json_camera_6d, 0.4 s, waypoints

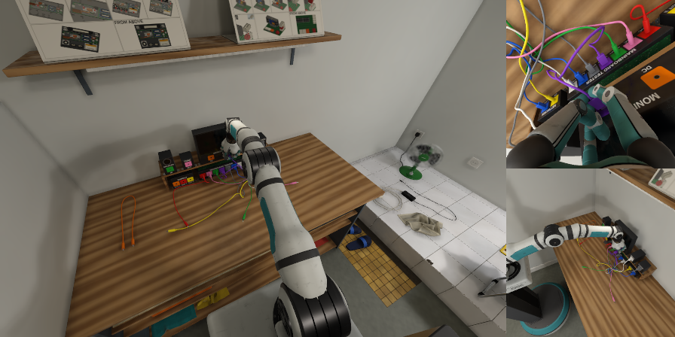R -130 -67 1123, -15 53 83, -39 -81 44, 34, tips 0 28 100, 8 -4 147, 19 16 146, -15 18 146, -11 -3 147. Base. Camera 866, 0 -73 -68
{"arm": {"position": [-0.130, -0.067, 1.123], "rotation": [-0.910, 0.255, -0.328, -0.387, -0.808, 0.445], "gripper": 0.034, "thumb": [0.000, 0.028, 0.100], "index": [0.008, -0.004, 0.147], "middle": [0.019, 0.016, 0.146], "ring": [-0.015, 0.018, 0.146], "little": [-0.011, -0.003, 0.147]}, "base": [0.000, 0.000, 0.000]}

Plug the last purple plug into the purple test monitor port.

{"arm": {"position": [-0.129, -0.067, 1.122], "rotation": [-0.909, 0.256, -0.328, -0.386, -0.811, 0.440], "gripper": 0.020, "thumb": [0.000, 0.028, 0.099], "index": [0.003, 0.004, 0.143], "middle": [0.015, 0.016, 0.145], "ring": [-0.008, 0.018, 0.145], "little": [-0.006, -0.001, 0.144]}, "base": [0.000, 0.000, 0.000]}
